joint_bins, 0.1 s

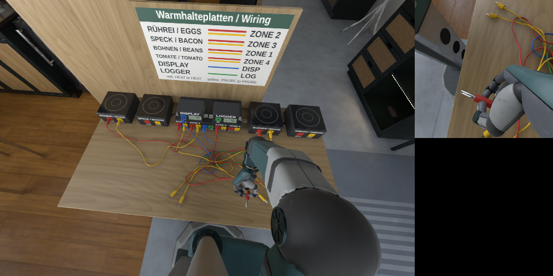R joints -90 40 105 63 -63, 82 349 904, 54 -61 -58, -71 4 -70, 1, tips 18 35 106, 18 57 107, 6 45 63. Torso joints 646. Base. Head 100 62. Camera -71 237 1579, -8 46 -88, 99 17 0

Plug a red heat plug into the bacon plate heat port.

131 126 128 123 150 0 128 126 129 128 130 129 128 128 128 128 128 128 128 128 128
